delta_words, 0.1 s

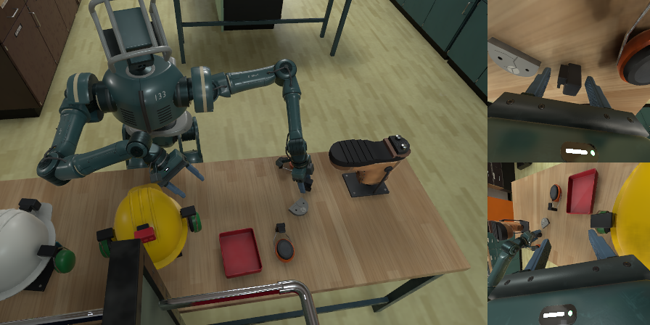R -131 828 544, 65 74 -16, -72 53 -45, 72. L 304 1053 717, 32 94 -14, 41 0 91, 66. Base. Camera 1087, 4 79 61, 100 -4 0

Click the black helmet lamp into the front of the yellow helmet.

R right 0 L right 1 close 40
